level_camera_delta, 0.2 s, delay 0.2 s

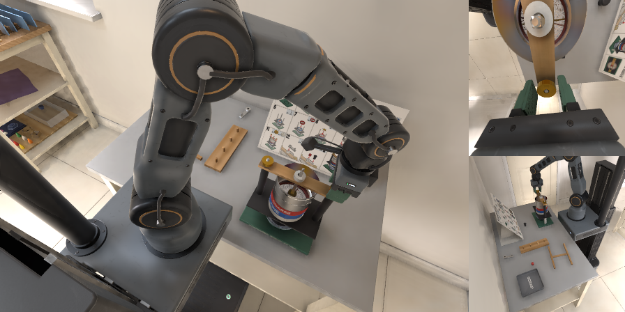R 265 480 294, 0 100 -1, 38 1 93, 38. Base. Camera 741, 4 78 62, 100 -5 0

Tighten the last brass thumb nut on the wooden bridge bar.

R500500500500500500462 B500500500
